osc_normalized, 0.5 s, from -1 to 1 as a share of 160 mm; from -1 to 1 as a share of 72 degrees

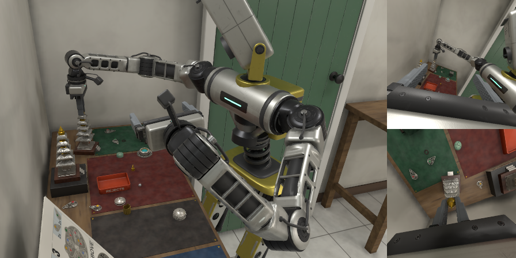R 395 -558 182, -2 0 -100, 47 88 -1, 19. L 420 88 441, -25 -97 -7, -96 24 12, 110. Base. Camera 763 656 750, -54 -70 -46, -81 59 6

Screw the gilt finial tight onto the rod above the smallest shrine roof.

[-0.001, 0.000, -0.026, -0.009, 0.002, -0.269, 0.99, 0.000, 0.000, 0.000, 0.000, 0.000, 0.000, -1.00, 0.000, 0.000, 0.000]
